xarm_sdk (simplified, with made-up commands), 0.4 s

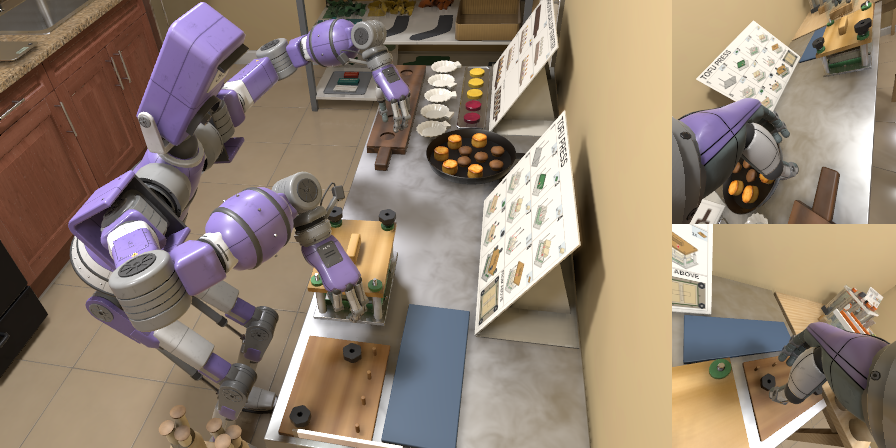R 505 -238 137, 0 1 -100, 71 -70 -1, 44, tips 15 17 125, 23 76 126, 6 77 125, -10 40 66. L 493 363 151, 1 -1 -100, -70 71 -1, 42, tips 15 -18 125, 23 -76 125, 6 -75 126, -10 -40 66. Base. Camera 728 -914 936, -24 72 -65, 97 23 -10
right.set_servo_cartesian([505.3, -237.9, 137.3, -179.6, -0.1, 45.6])
right.set_gripper_position(392)
right.move_thumb(15.1, 17.1, 124.8)
right.move_index(23.4, 76.1, 125.7)
right.move_middle(6.0, 76.6, 125.2)
right.move_ring(-9.9, 40.5, 65.9)
left.set_servo_cartesian([493.4, 363.0, 151.0, -179.4, 0.0, -135.2])
left.set_gripper_position(376)
left.move_thumb(15.0, -18.1, 124.6)
left.move_index(23.5, -75.7, 125.4)
left.move_middle(6.1, -75.5, 125.9)
left.move_ring(-9.7, -40.1, 66.0)
base.move(0.0, 0.0, 0.0)

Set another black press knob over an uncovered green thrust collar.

right.set_servo_cartesian([514.9, -267.2, 68.4, -180.3, 0.1, 45.9])
right.set_gripper_position(394)
right.move_thumb(15.2, 17.0, 124.8)
right.move_middle(6.0, 76.7, 125.2)
right.move_ring(-9.9, 40.4, 66.0)
left.set_servo_cartesian([493.5, 363.1, 150.7, -179.5, 0.0, -135.2])
left.set_gripper_position(378)
left.move_thumb(15.0, -18.2, 124.6)
left.move_index(23.5, -75.4, 125.4)
left.move_ring(-9.7, -40.1, 65.4)
base.move(0.1, -0.2, 0.0)
